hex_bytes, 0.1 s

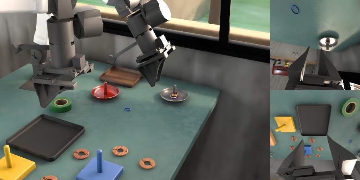R -200 435 766, 2 100 -6, 26 5 97, 75. L 67 483 955, 50 84 -22, 42 0 91, 35. Camera 563, 1 48 88, 100 -2 0

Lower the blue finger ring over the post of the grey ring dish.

8008008008008008000008A570F7CF84F82787A890
